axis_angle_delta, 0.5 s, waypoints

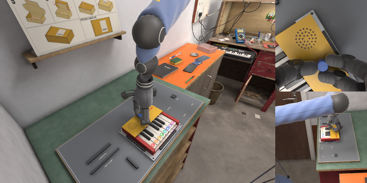R 752 -105 65, 10 -1 -100, 47 -88 6, 5, tips 0 -16 158, 15 16 161, -15 5 158. Camera 629 293 524, 25 -75 -60, -96 -29 -4

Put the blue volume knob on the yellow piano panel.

position: 0.0 0.0 -0.7; gripper: 0.0; thumb: 0.0 0.3 -0.1; index: 0.0 -0.9 -0.5; middle: 0.0 0.1 0.0
